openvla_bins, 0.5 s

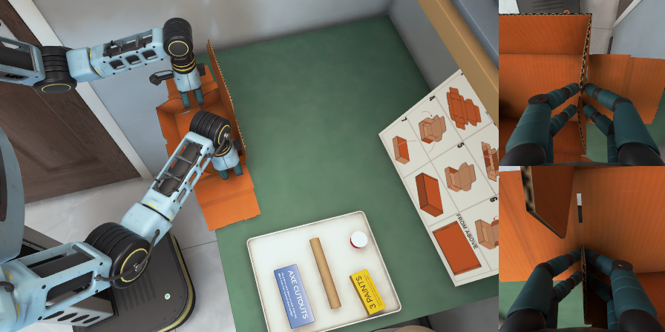R -48 2 978, 15 36 92, -27 -88 39, 0, tips 18 -5 130, 19 7 130, -19 8 130, -19 -5 129. L -161 -184 1034, 1 49 87, -31 -83 47, 4, tips 18 10 131, 19 -11 131, -19 -15 131, -19 10 131. Base. Camera 901, -4 -43 -90

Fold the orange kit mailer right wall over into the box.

128 128 128 128 128 128 0 128 128 128 128 128 128 128 128 128 128 128 128 128 128 128 128 128 128 0 128 119 124 128 141 121 128 140 123 128 116 122 128 128 128
